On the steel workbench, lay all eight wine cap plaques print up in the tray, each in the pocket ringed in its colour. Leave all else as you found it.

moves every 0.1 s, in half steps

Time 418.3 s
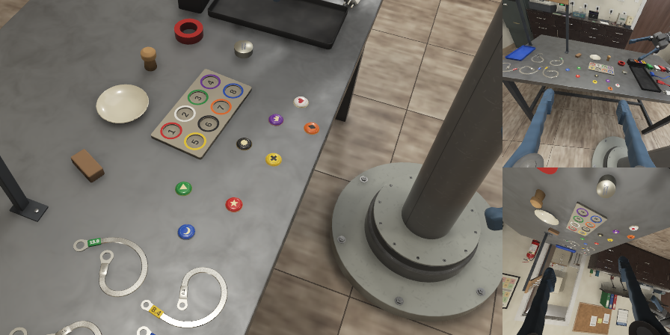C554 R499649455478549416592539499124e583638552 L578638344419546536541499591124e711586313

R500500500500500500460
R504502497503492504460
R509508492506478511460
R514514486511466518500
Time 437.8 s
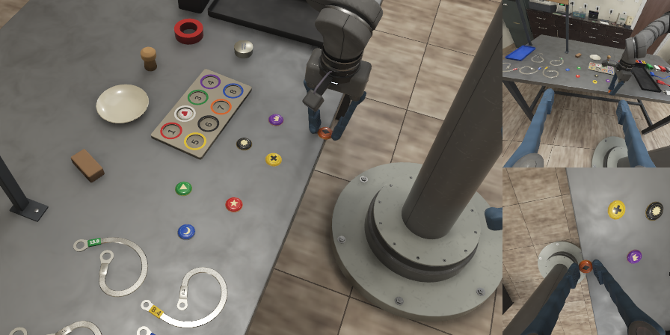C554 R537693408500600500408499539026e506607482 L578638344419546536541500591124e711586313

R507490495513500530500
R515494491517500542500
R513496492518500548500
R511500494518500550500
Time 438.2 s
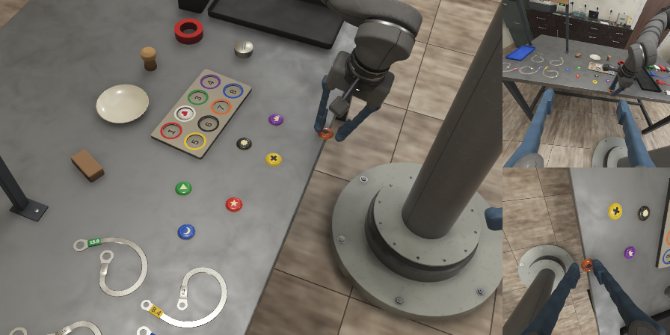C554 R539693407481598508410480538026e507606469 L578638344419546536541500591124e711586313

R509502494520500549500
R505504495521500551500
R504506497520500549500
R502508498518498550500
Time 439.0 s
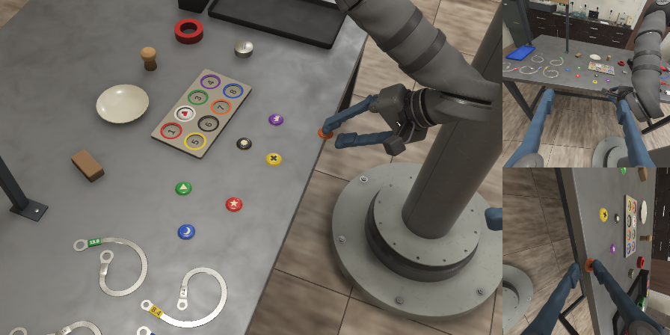C554 R540695407431567529438425525026e527602428 L578638344419546536541500591124e711586313

R492496501518500550500e603508416
R490494502518500550500
R490492502518500548500e602526444
R490492504518500548500e593542462
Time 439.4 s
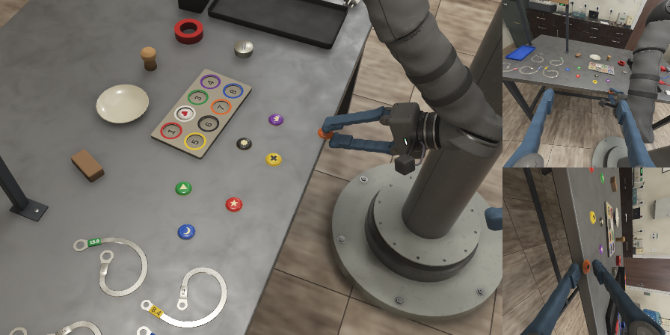C554 R539694407416542535462409516026e544604415 L578638344419546536541500591124e711586313

R490490504518500546500e573560488
R494494503514500532500e547552500
Re523534504
hold
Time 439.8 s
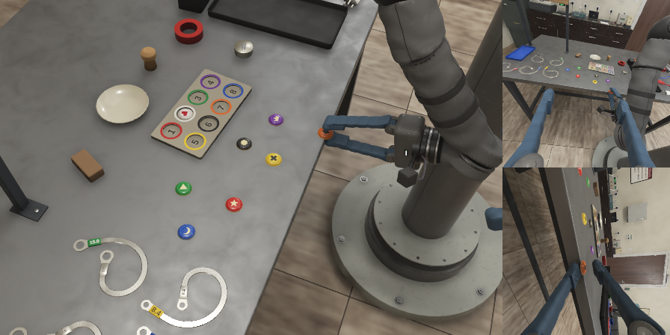C554 R538693407411524538478403509026e553612413 L578638344419546536541499591124e711586314

R496500501500498502500
hold
hold
R496500501500500500480
hold
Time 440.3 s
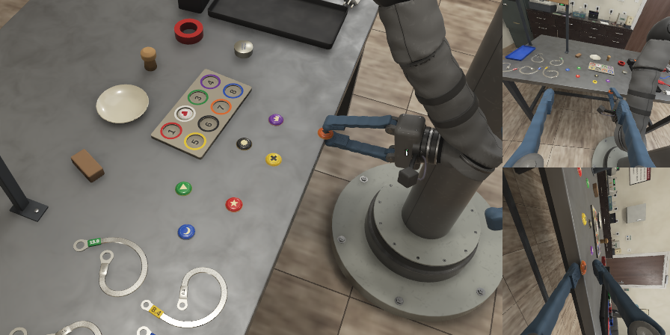C554 R538693407410523537478403509026e554613413 L578638344419546536541499591124e711586313

hold
hold
hold
hold
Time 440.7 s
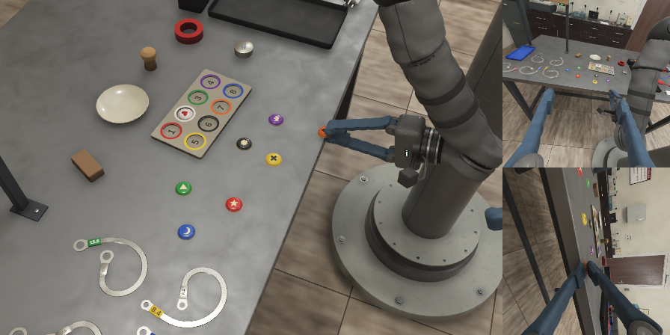C554 R538693407410524538478403509004e554613413 L578638344419546536541499591124e711586313

hold
R496500501500500500497
hold
hold
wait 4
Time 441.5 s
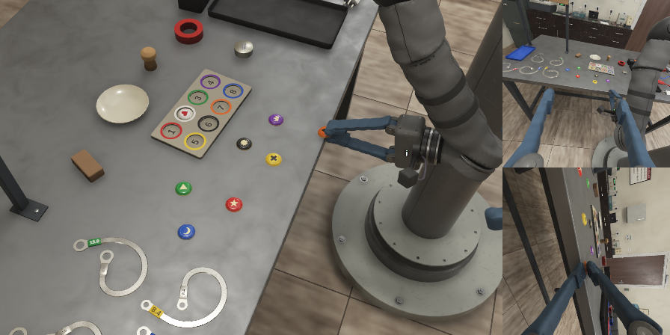C554 R538693407410524538478403509003e554613413 L578638344419546536541499591124e711586313

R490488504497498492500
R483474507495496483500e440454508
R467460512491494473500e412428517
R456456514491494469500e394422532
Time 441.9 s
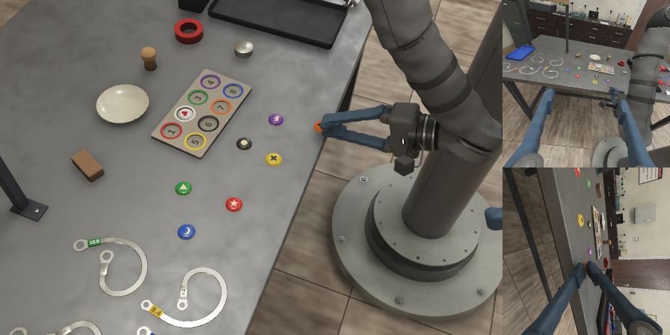C554 R535689409412533534469406511003e546607414 L578638344419546536541499591124e711586313

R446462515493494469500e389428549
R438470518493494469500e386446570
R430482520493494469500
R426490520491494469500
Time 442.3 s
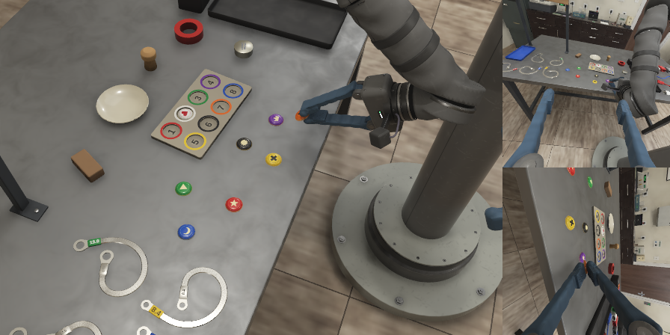C554 R525684412419550529452414514003e528597425 L578638344419546536541499591124e711586313

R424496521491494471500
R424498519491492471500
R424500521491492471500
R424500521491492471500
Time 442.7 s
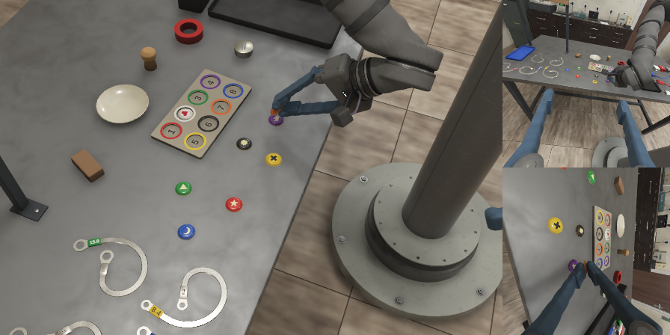C554 R515684415427563524439423516003e512598448 L578638344419546536541499591124e711586313

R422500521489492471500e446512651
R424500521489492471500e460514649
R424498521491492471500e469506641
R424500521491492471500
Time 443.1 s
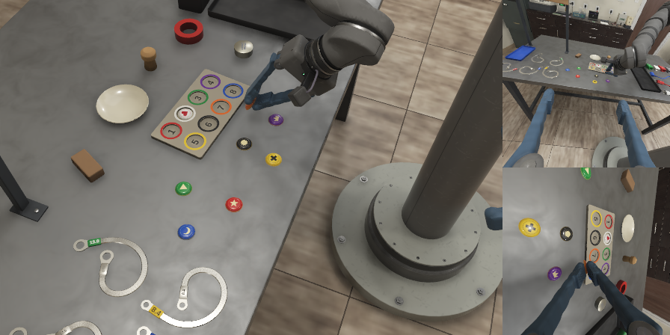C554 R501684419439577518425437518003e504600472 L578638344419546536541499591124e711586314

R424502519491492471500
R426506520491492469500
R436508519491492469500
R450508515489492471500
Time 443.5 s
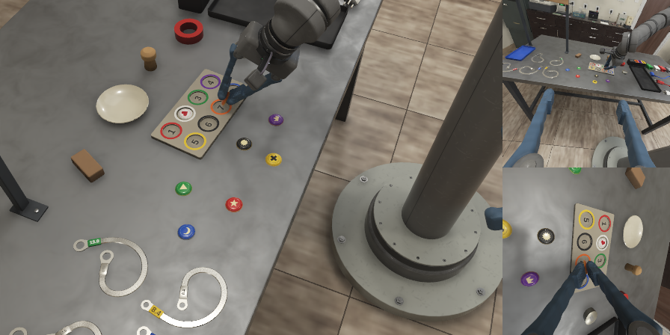C554 R490685422453587512414451517003e502598489 L578638344419546536541499591124e711586313

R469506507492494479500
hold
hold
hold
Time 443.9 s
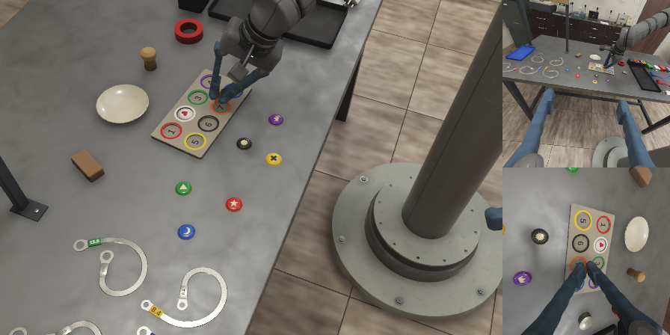C554 R487686423459591508411458517003e502597495 L578638344419546536541499591124e711586314

hold
R500510502
R498518502
R496520503
R494516501
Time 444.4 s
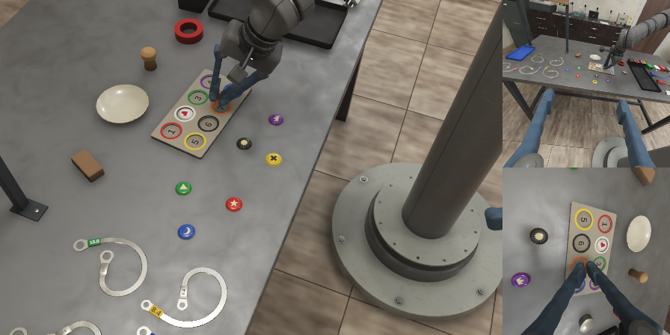C554 R487688423459591508411458517003e503598495 L578638344419546536541500591124e711586313

hold
R496506501
hold
hold
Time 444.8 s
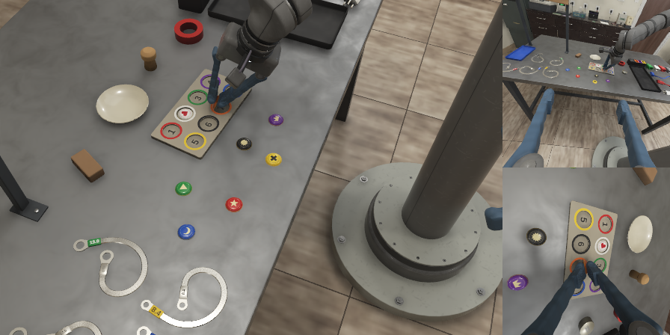C554 R486689423459591508411458517003e503598495 L578638344419546536541500591124e711586313

hold
R500500500500500500520
hold
hold
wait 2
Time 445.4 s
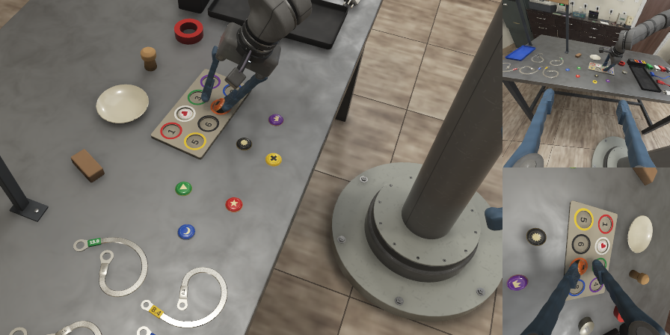C554 R486689423459591508411458517026e503598495 L578638344419546536541499591124e711586313

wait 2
R506502499
R512504498
R516506497
R516504497
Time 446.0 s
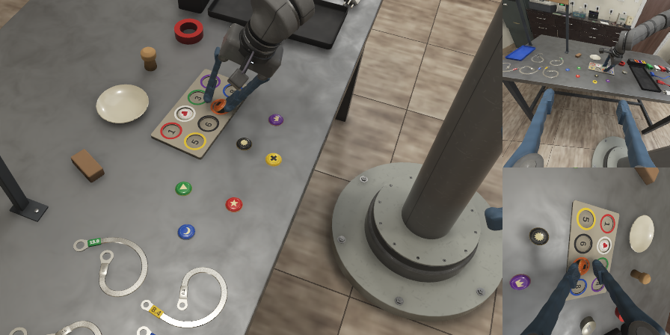C554 R487690423459591508411458517026e503599494 L578638344419546536541499591124e711586313

R518502497
R516500497
R504500499
R490500502
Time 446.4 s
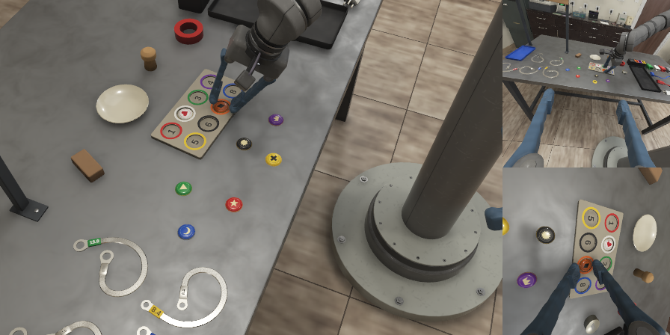C554 R490690423459591508411458517026e503599493 L578638344419546536541499591124e711586313

R482500503
R480498503
R486490502
R498482500498502498500
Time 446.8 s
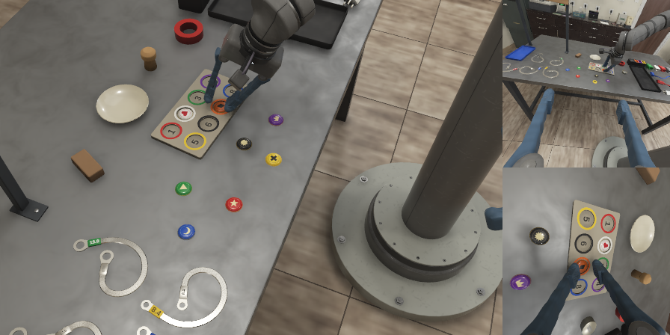C554 R487689423459591508411458517026e503599494 L578638344419546536541499591124e711586313

R525482494496506488500
R553486487494512477500
R578494481491516469500
R591498477490518465500
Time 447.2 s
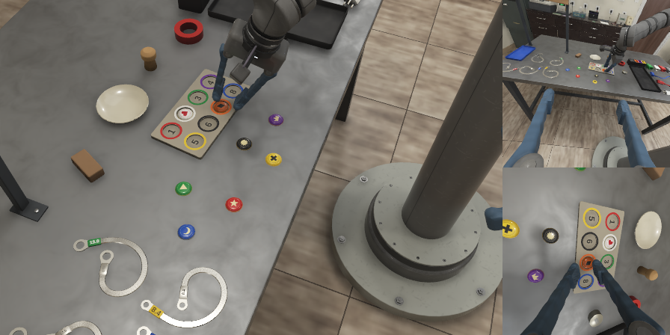C554 R491687422466594507409465521026e502597495 L578638344419546536541499591124e711586313

R599502475490518463500
R599506475489518461500
R589510477489518461500
R572512482490516463500
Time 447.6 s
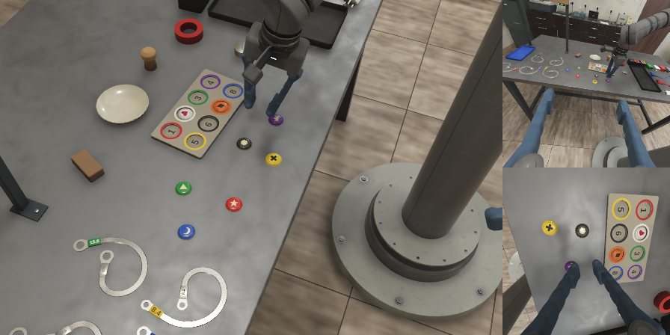C554 R509688417488599503407488534026e503599494 L578638344419546536541499591124e711586313

R545510488493512473500
R523506494
hold
hold
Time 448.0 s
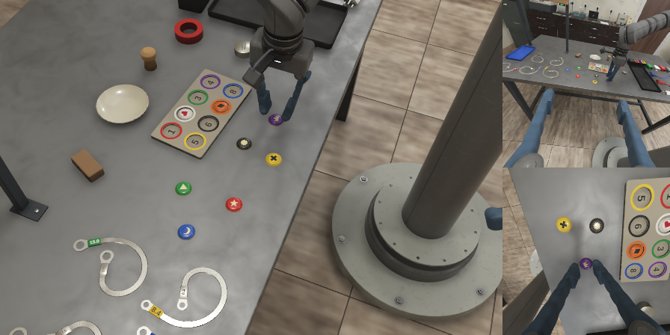C554 R515689416500600500408500539026e503600495 L578638344419546536541499591124e711586313

hold
hold
R500516500
R500530502
R500534502
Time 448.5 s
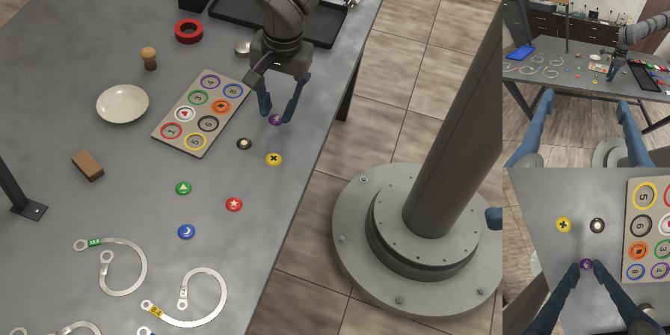C554 R515691416500600500408500539026e504601494 L578638344419546536541499591124e711586313

R502526500
R513514496498500500500
R529506489
R550502482
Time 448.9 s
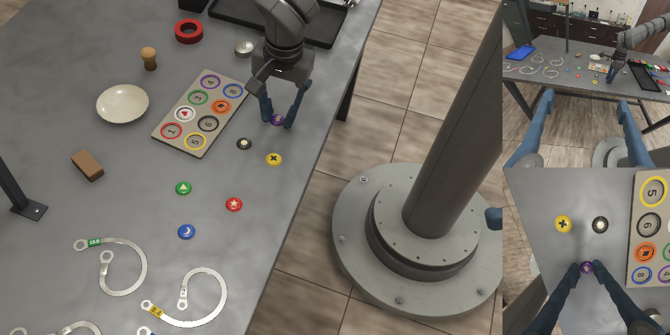C554 R516694415500600500408500539026e504603494 L578638344419546536541500591124e711586313

R565502475
R574504471e502508453
R574502469
R566502473
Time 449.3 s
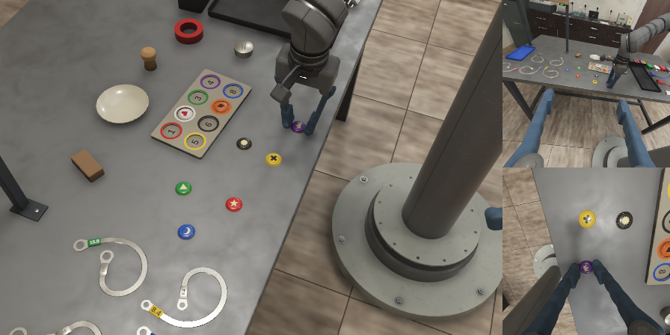C554 R527694411500600500408500539026e504604487 L578638344419546536541500591124e711586313

R557502478
R546502482
R536500486
R527500489
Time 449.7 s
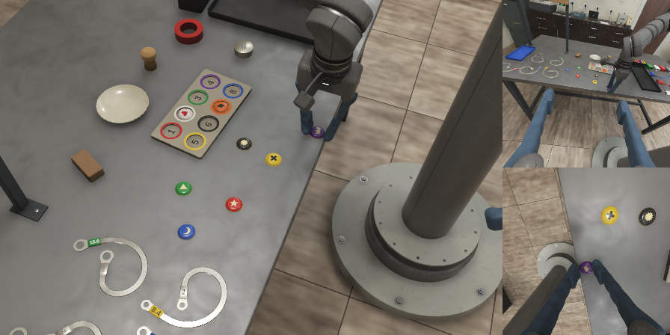C554 R535694407500600500408500539026e505605482 L578638344419546536541500591124e711586313

R517500493
R512500496
R508502497
hold
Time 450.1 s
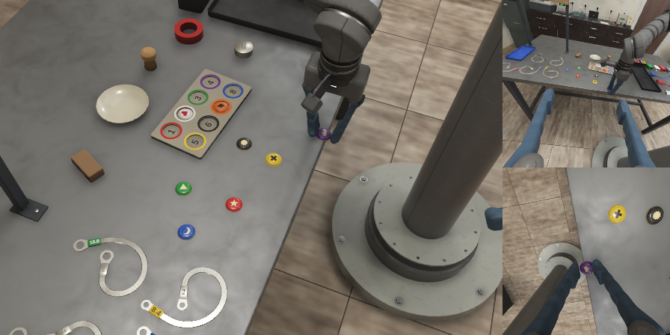C554 R537694406500600500408500539026e505606480 L578638344419546536541500591124e711586313

hold
hold
R496496503
R494490503500500502500
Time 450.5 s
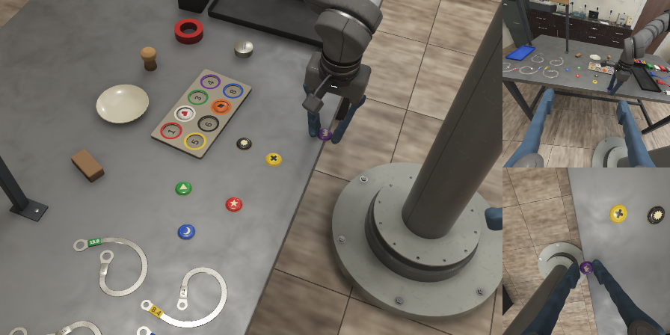C554 R537694406500600500408500539026e505606480 L578638344419546536541499591124e711586313

R500488502507500515500
R510488498513500530500
R515494493517500542500
R513496494518500548500
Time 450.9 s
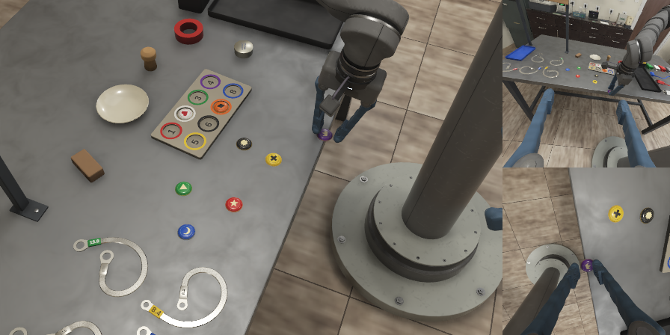C554 R539692406484599507409483538026e506604472 L578638344419546536541500591124e711586313

R509502494520500549500
R507504495520500549500
R505504495521500551500
R506506497518500550500
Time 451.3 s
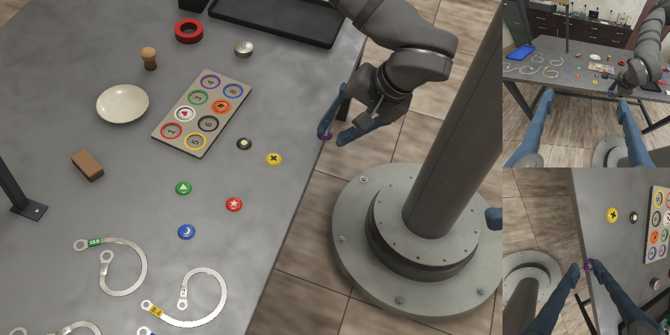C554 R540693406458589518418455535026e512602451 L578638344419546536541500591124e711586313

R504506497518500550500
R502506500518500550500
R500506500520500549500
R498504500520500549500
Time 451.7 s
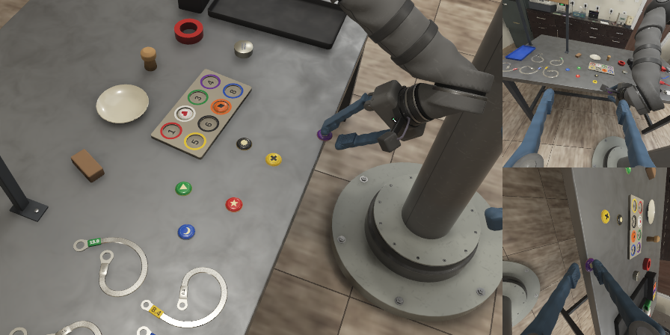C554 R540695406436572527434431528026e524601431 L578638344419546536541500591124e711586313

R494500501520500549500
R492496501520500549500e602514422
R490494502518500550500e598528441
R492494503518500548500e597536451
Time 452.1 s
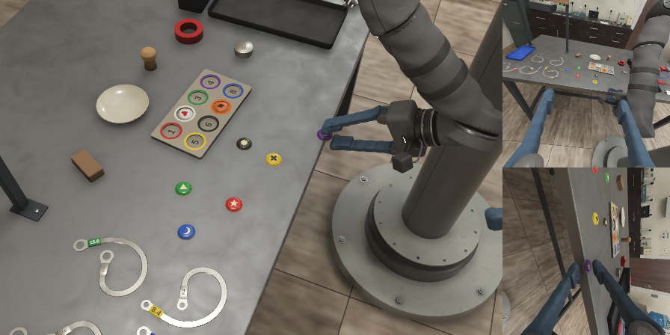C554 R539694406421551534453414520026e540603417 L578638344419546536541500591124e711586313

R490492504518500548500e593544464
R490490504518498546500e577558485
R492494501514498532500e547552500
Re523534506
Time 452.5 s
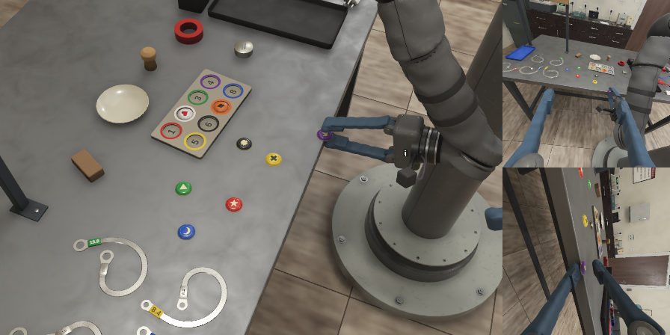C554 R538693406411525538477403510026e553611413 L578638344419546536541499591124e711586313

hold
R496500501500500502500
hold
hold
R496500501500500500480
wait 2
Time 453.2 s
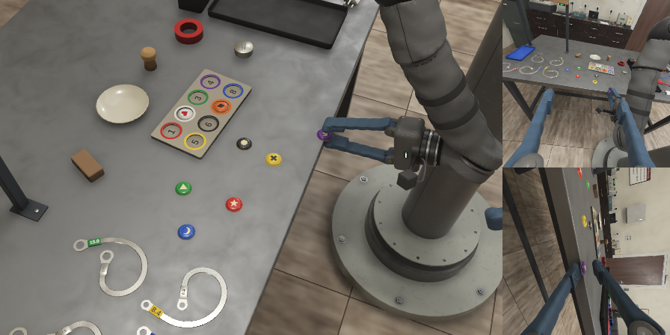C554 R538693406410523538478403509026e554613413 L578638344419546536541499591124e711586313

hold
hold
hold
hold
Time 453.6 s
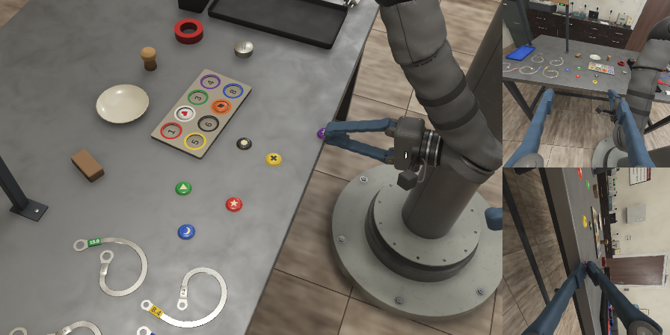C554 R538693406410523538478403509003e554613413 L578638344419546536541499591124e711586313

R496500501500500500497
hold
hold
R488486504497498492500
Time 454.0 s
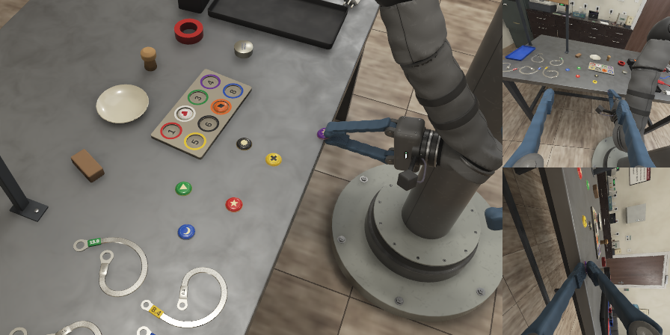C554 R538693406410523537478403509003e554613413 L578638344419546536541499591124e711586313

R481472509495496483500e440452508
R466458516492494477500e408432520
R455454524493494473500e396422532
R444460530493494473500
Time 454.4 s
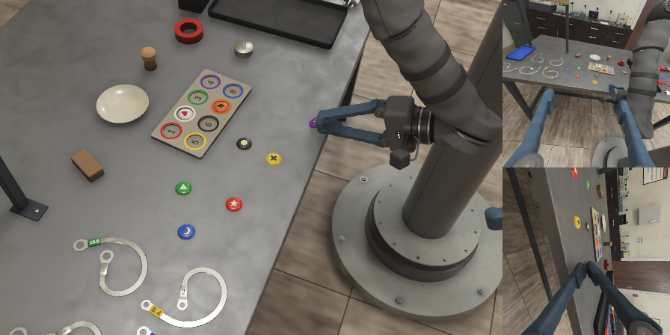C554 R532687409413536533466407512003e542604416 L578638344419546536541499591124e711586313

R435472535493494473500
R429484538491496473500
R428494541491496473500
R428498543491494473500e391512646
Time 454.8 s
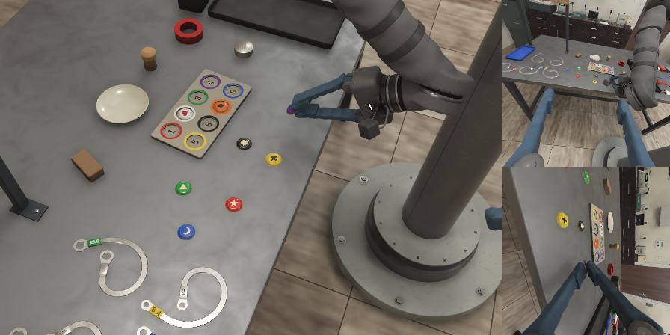C554 R523684414418549529453413514003e523598431 L578638344419546536541499591124e711586313

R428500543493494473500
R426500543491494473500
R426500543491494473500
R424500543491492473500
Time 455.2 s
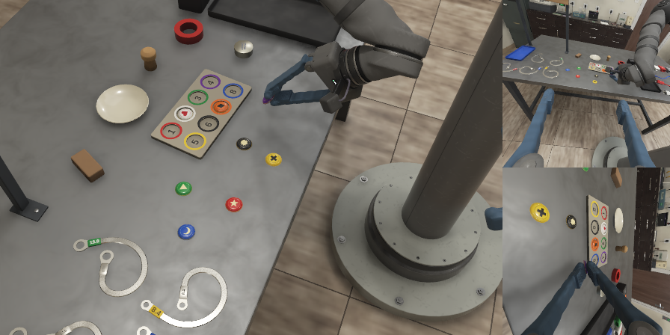C554 R511684421427563524439423517003e509601457 L578638344419546536541499591124e711586313

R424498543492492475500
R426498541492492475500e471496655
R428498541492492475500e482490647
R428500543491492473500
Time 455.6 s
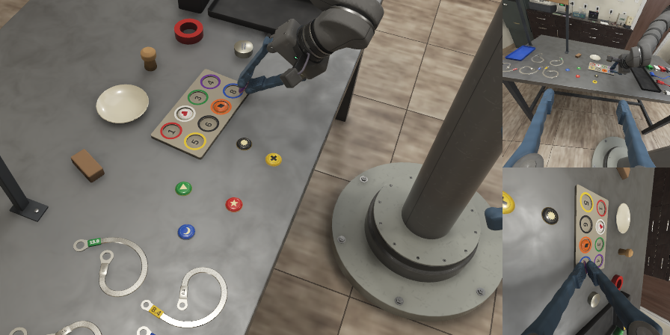C554 R498684430437576518426435518003e503601483 L578638344419546536541499591124e711586314

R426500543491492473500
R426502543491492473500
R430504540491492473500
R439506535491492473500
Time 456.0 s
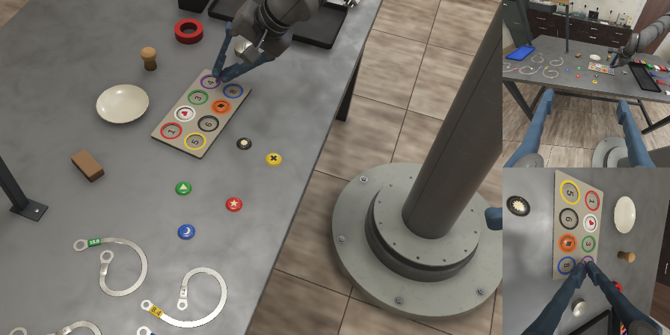C554 R488685436448584513418446517003e503596502 L578638344419546536541499591124e711586314

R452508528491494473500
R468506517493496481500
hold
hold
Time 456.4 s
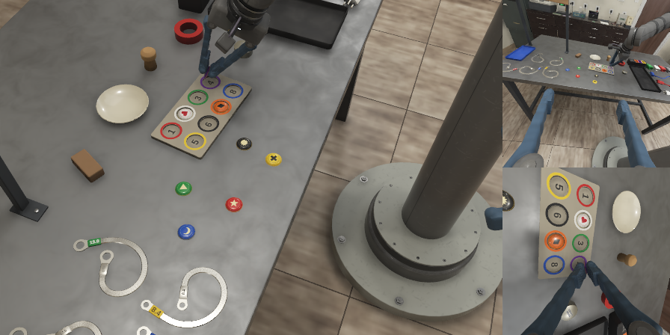C554 R481686440458590508411457517003e504593511 L578638344419546536541499591124e711586313

hold
hold
R498510500
R498518500
R496520501
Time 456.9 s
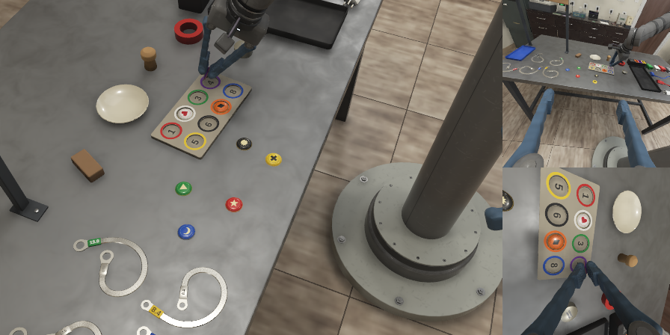C554 R481687440458590508411457517003e504594511 L578638344419546536541500591124e711586313

R496516503
R496510501
R496506501
hold
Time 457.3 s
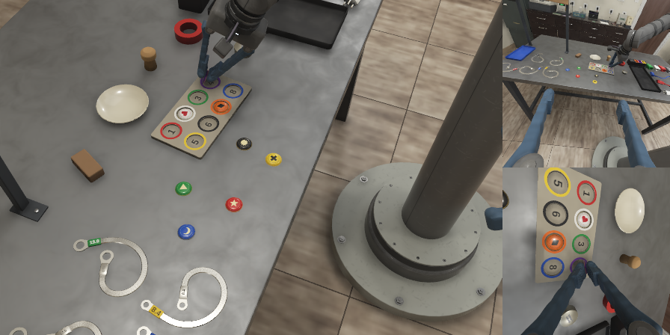C554 R480689440458590508411457517003e505595511 L578638344419546536541500591124e711586313

hold
hold
R500500500500500500520
hold
hold
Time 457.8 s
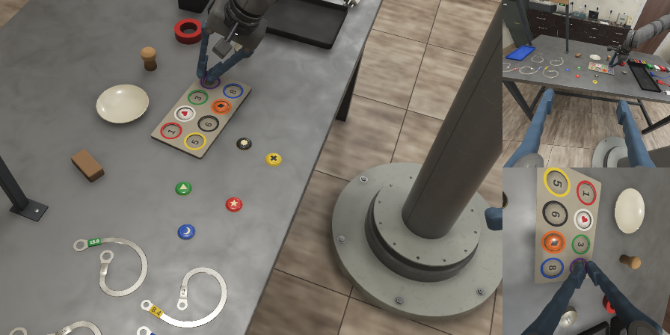C554 R480689440458590508411457517012e505595511 L578638344419546536541500591124e711586313

hold
hold
R506502499
R512504498
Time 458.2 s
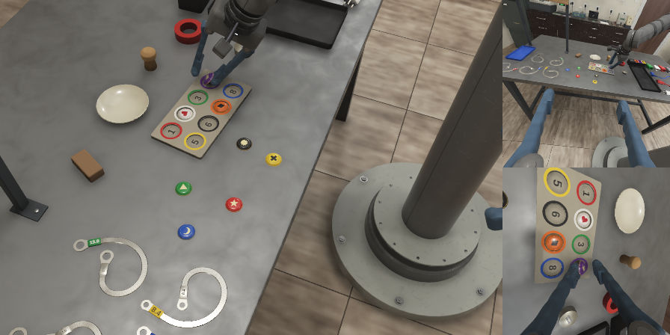C554 R480689440458590508411457517026e505595511 L578638344419546536541499591124e711586313

R516506497
R516504497
R518502497
R516500497
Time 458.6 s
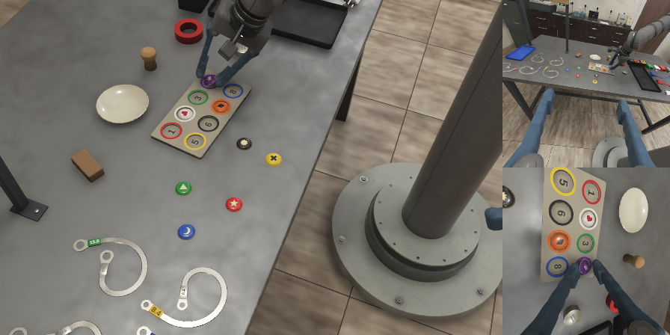C554 R483690439458590508411457517026e505595510 L578638344419546536541499591124e711586313

R504500499
R490500502
R480500503
R480498503
